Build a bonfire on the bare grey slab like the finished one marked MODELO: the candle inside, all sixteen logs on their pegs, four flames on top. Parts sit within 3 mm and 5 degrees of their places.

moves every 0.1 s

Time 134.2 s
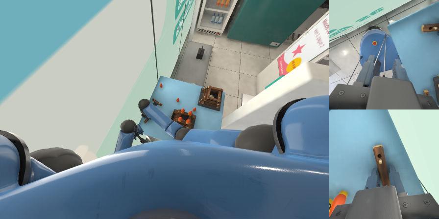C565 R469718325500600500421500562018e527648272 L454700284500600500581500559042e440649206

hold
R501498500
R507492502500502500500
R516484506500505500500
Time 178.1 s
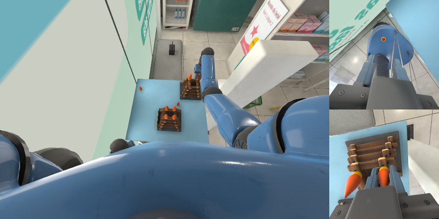C565 R569683397500600500600500494030e560622318 L446700260500600500581500559042e444635180

hold
hold
hold
R500494499
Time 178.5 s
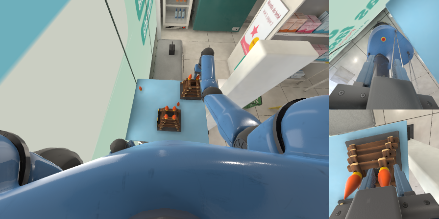C565 R569683397500600500600500494042e560622317 L446700260500600500581500559042e444635180

R500485499
R498473495500499500500
R495462487500496500500
R489469475500493500500
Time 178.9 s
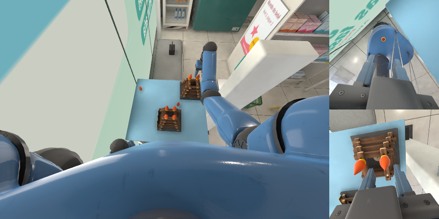C565 R567670393500600501600500498042e560625315 L446700260500600500581500559042e444635180

R481489462499490500500
R476510456499487500500
R473523457499487500500
R471530460499488500500
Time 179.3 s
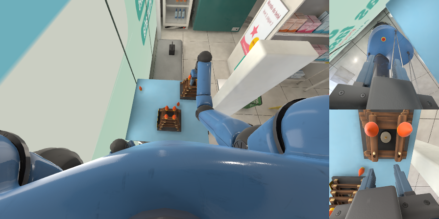C565 R556675375500600500599500516042e555638300 L446700260500600500581500559042e444635180

R470532464499488500500
R467533467499488500500
R465532470500488500500
R465531473500489500500
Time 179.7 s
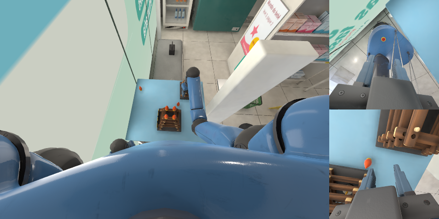C565 R541690360501600500594499534042e550647284 L446700260500600500581500559042e444635180

R467530477500490501500
R473525483500492501500
R482518489500494500500
R490510494
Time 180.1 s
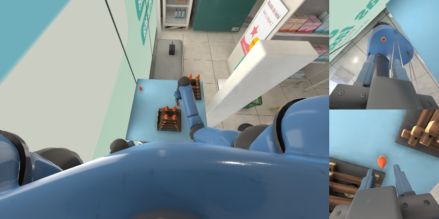C565 R531700354501600500590499544042e547650276 L446700260500600500581500559042e444635180

R496504497
R499501500
hold
hold
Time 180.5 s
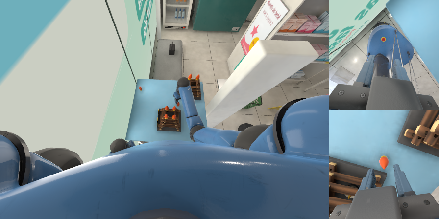C565 R530700353500600500590500544042e547650276 L446700260500600500581500559042e444635180

R500508500
R500518500
R500524500
R500527500
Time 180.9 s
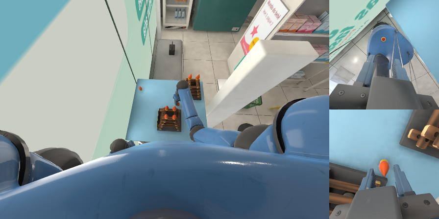C565 R530709353500600500590500544042e547650275 L446700260500600500581500559042e444635180

R500525500
R500520500
R500512500
R500506500500499500460
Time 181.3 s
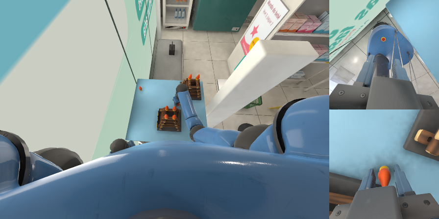C565 R530717353500600500590500544042e547650276 L446700260500600500581500559042e444635180

R500502500500499500460
R500500500500500500460
R500500500500500500466
hold
hold
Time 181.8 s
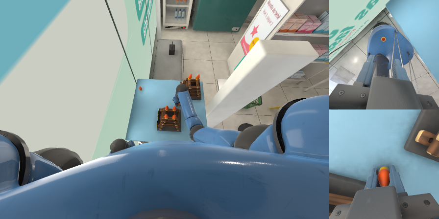C565 R530717354500600500589500545025e547650276 L446700260500600500581500559042e444635180

R500498500
R501488500
R503475501
R508460507
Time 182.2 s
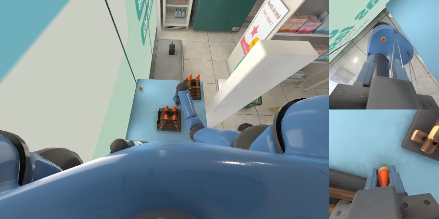C565 R531711354500600500589500545025e547650275 L446700260500600500581500559042e444635180

R514450513
R521449520
R528453526
R533457530500500500500
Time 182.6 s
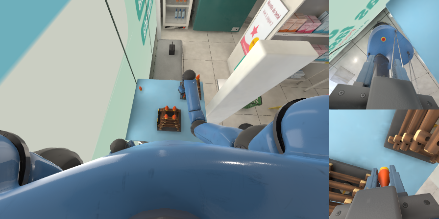C565 R540690362500600500589500545025e549647284 L446700260500600500581500559042e444635180

R536460532502500500500
R538463534504500500500
R539468535505500499500
R538483534502500499500
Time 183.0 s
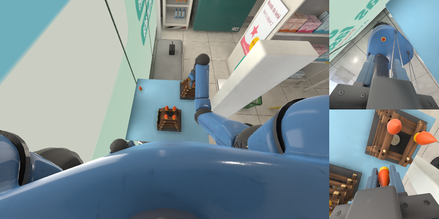C565 R557673377500600505589498545025e554639298 L446700260500600500581500559042e444635180

R534499530498500500500
R522511518496500500500
R509517507497501500500
R502512501
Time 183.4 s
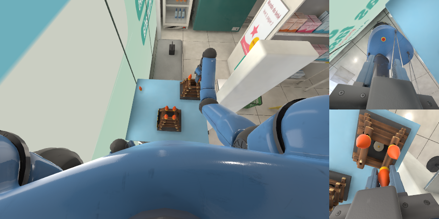C565 R567677385500600500590500544025e559632307 L446700260500600500581500559042e444635180

R500503500500500500500
hold
hold
R501501497
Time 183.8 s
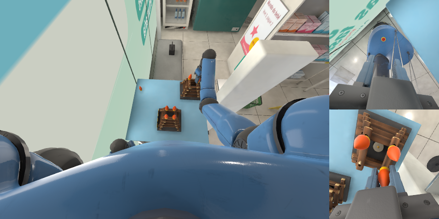C565 R567677386500600500590500544025e559632308 L446700260500600500581500559042e444635180

R502503495
R502505495
R502507496
R501506497
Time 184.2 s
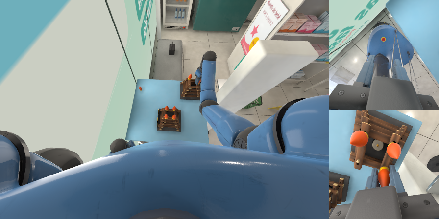C565 R568680384500600500590500544025e559634305 L446700260500600500581500559042e444635180

R500505499
R499505500
R500505500
R500505500
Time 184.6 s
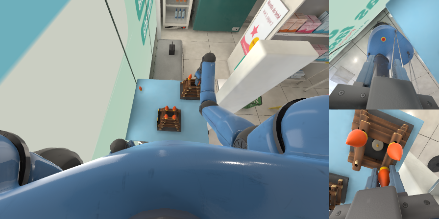C565 R568682384500600500590500544025e559634305 L446700260500600500581500559042e444635180

R500505500
hold
hold
hold
